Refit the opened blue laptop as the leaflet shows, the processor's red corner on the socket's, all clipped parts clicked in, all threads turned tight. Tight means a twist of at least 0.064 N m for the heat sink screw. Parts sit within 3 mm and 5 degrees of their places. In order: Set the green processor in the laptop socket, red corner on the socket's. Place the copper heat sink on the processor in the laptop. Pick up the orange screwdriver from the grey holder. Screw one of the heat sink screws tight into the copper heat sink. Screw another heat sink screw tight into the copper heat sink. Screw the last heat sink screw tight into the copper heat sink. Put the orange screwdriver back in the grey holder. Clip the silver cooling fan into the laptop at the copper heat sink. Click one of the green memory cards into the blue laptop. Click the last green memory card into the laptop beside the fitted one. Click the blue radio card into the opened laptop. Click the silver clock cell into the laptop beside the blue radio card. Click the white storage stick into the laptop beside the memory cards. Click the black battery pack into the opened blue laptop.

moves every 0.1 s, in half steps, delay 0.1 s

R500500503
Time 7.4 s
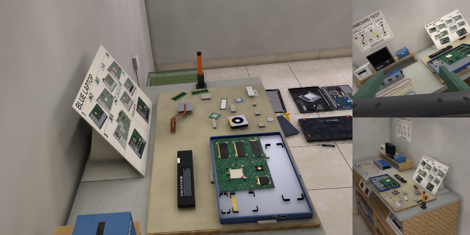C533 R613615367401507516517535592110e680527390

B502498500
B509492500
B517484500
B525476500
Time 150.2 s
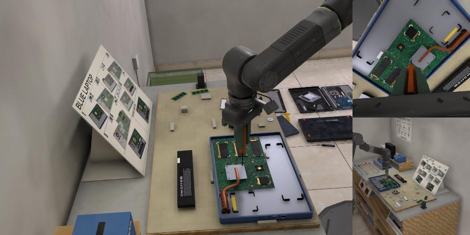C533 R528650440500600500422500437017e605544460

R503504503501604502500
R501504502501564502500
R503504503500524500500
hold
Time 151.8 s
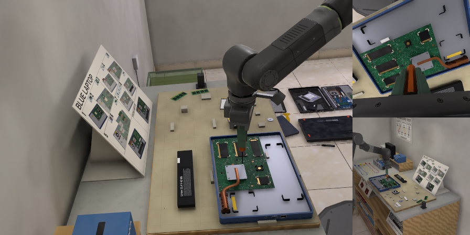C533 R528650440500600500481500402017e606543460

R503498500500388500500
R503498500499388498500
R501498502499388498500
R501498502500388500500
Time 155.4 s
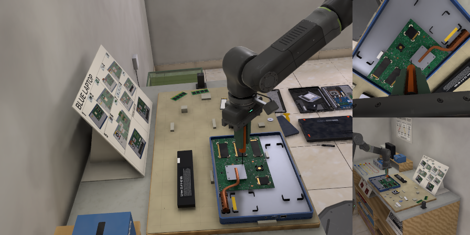C533 R528651440500600500422500437017e605544460

R501504502501606502500
R503504503501566502500
R501504502500524500500
hold
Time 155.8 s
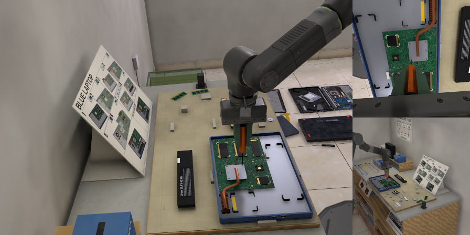C533 R528651440500600500400500502017e605544460

hold
R503498503
R503492503500494500500
R501492502500454500500
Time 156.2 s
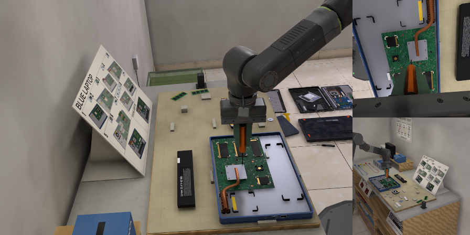C533 R528651440500600500400500504017e605544460

R501494502500410500500
R501498502500392500500
R501498502500390500500
R503498500500388500500
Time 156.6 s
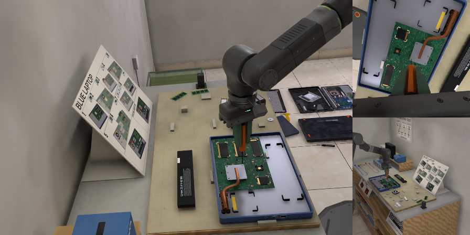C533 R528650441500600500414500450017e605543460

R503498500500388500500
R501498502500388500500
R501498502500388500500
R501498502500388500500
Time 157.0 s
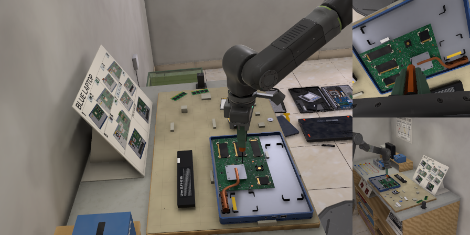C533 R528650440500600500481500402017e605543460

R503498500500388500500
R503498500500390500500
R504498502500390500500
R503498503500388500500
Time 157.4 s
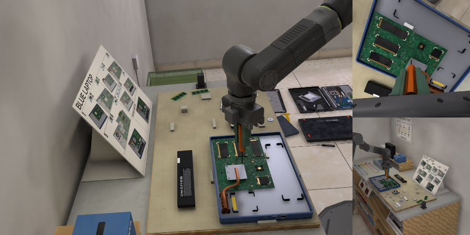C533 R528650440500600500562500421017e605544460

R501498502500388500500
R500498500500388500500
R503498500500388500500
R503498500500388500500
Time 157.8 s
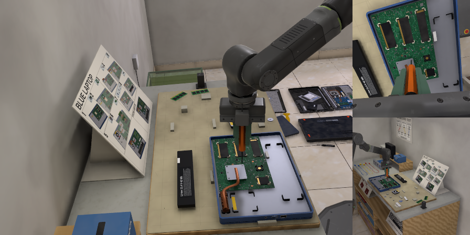C533 R528650441500600500600500495017e605544460

R503498500497388500500
R501498502499388498500
R503498503500388500500
R503498500498388501500
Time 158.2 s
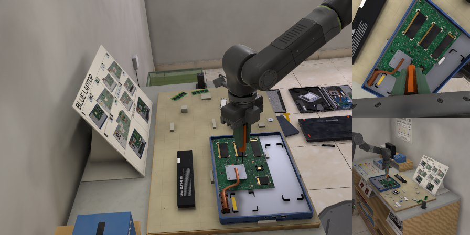C533 R528650441501600500569500573017e605544460

R503500500498396501500
R501504502500436500500
R503508500500486500500
R503506500500544500500
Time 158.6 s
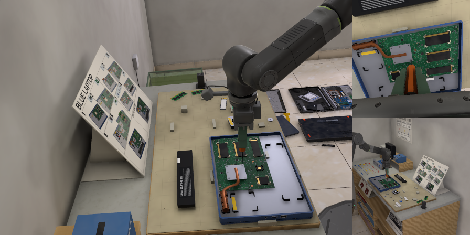C533 R528650440500600500506500600017e605544460

R503504500500590500500
R501504502500610500500
R501504502500614500500
R501504502500614500500
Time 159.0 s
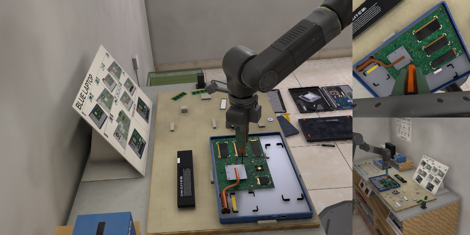C533 R528650440500600500557500582017e605544460

R501504502498614501500
R501504502500614503500
R501504502501614502500
R501504502500614500500
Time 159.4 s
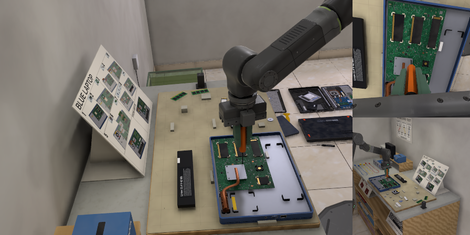C533 R528650441500600500599500511017e605544460

R500504503500614500500
R501504502500614500500
R501504502501614502500
R501504502501614502500
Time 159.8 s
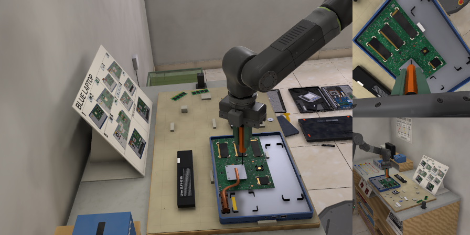C533 R528651440500600500573499432017e605544460

R500504503500614500500
R501504504500614500500
R503504503501614502500
R503504503501614502500
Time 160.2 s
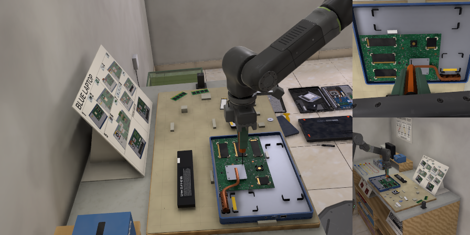C533 R528651440500600499497499400017e605544460

R501504502500614500500
R500504503500614500500
R501504502502614499500
R503504503501614502500
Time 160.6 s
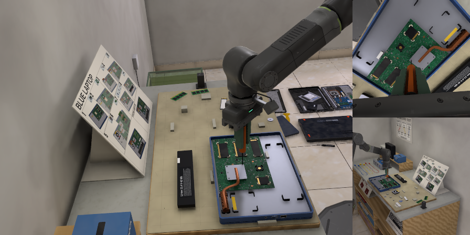C533 R528651440500600500422500437017e605544460

R503504503501606502500
R503504503500566500500
hold
hold
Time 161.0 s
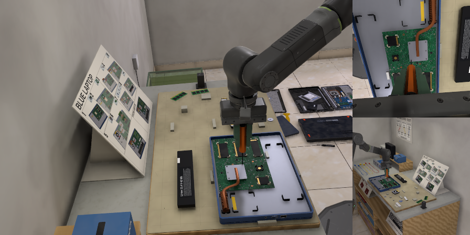C533 R528651440500600500400500502017e605544460

hold
R501498502
R501492502502494499500
R501492502500454500500
R503494503500412500500
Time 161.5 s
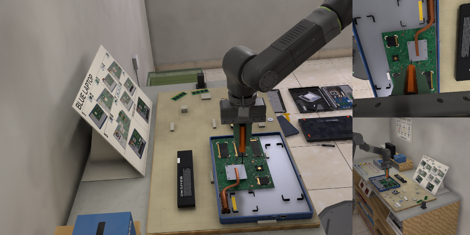C533 R528650440500600500400500502017e605544460

R503496503500392500500
R503498500500388500500
R503498500500388500500
R501498502500390500500
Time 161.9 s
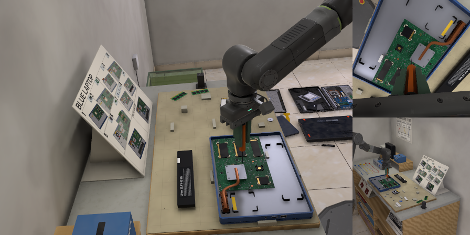C533 R528650441500600500426500432017e606543460

R501498502500390500500
R501500502500388500500
R503498500500388500500
R503498500499388498500
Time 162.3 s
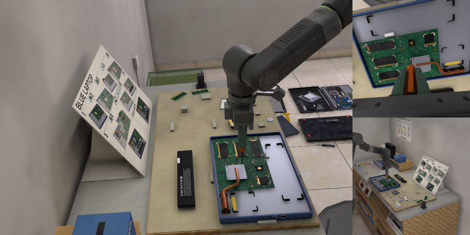C533 R528650441500600500502500400017e606543460

R501498502499388498500
R501498502500388500500
R503498500500388500500
R503498500498388501500
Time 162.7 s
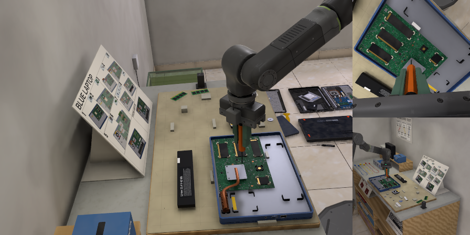C533 R528650441500600500577500437017e605544460

R501498502498388501500
R503498503500390500500
R503498500500390500500
R503498500500388500500
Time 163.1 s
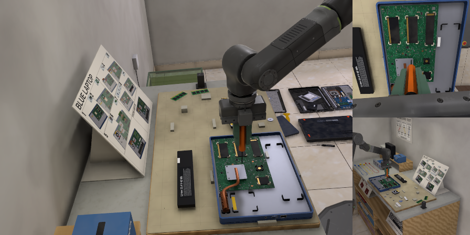C533 R528650441500600500599500516017e605544460

R503498500498388501500
R501498502498388501500
R501498502500388500500
R503500500500396500500
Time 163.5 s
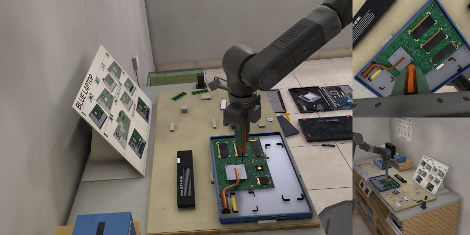C533 R528650440500600500552500585017e605543460

R503506500500436500500
R503508503500486500500
R503506503500544500500
R501504502500590500500
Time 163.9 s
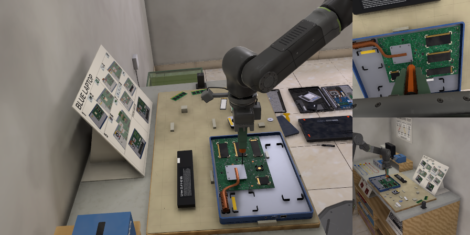C533 R528651440500600500507500600017e605544460

R501504502501610502500
R501504502501614502500
R501504502500614500500
R501504502500614500500
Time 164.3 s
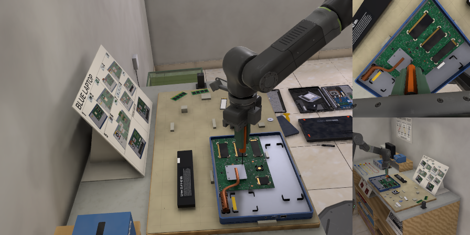C533 R528651440500600500573500568017e605544460

R501504502500614500500
R501504502501614502500
R501504502500614500500
R500504503500614500500
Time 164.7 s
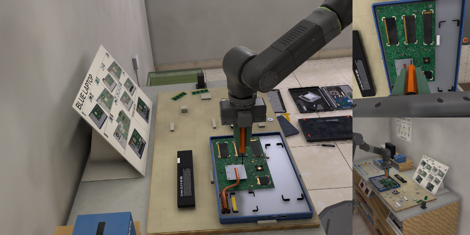C533 R528651440500600500599500490017e605544460

R500504503500614500500
R501504502501614502500
R503504503501614502500
R503504503501614502500
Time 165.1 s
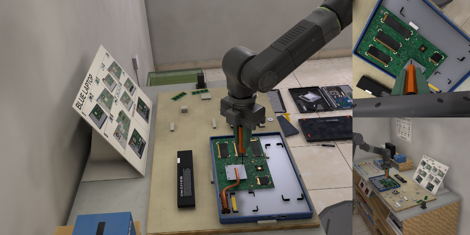C533 R528651440500600500557500418017e605544460

R501504504500614500500
R500504503500614500500
R501504502500614500500
R503504503503614500500
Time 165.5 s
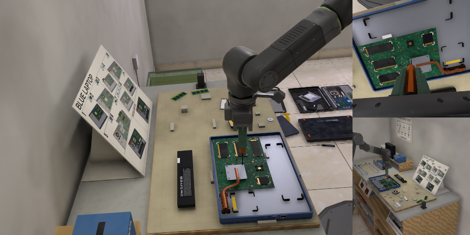C533 R528651440500600499476499403017e605544460

R503504503501614502500
R503504503500614500500
R501504502500614500500
R501504502502608499500
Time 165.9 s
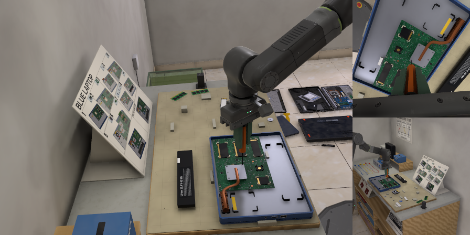C533 R528651440500600500411500455017e605544460

R503504503500568500500
R503504503500524500500
hold
hold
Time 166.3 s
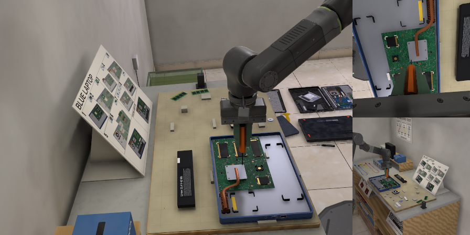C533 R528651440500600499400500504017e605544460

R503498503
R503492503501494502500
R501492502500454500500
R503494500500410500500
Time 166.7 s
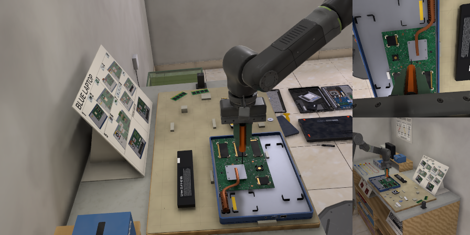C533 R528650441500600500400500497017e605543460

R501498502500392500500
R501498502500390500500
R501498502500390500500
R503498500500388500500
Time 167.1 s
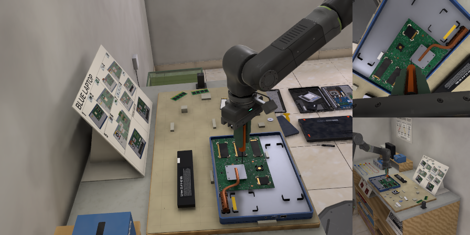C533 R528650441500600500433500425017e605543460

R503498500500388500500
R501498502500388500500
R501498502500388500500
R501498502500388500500
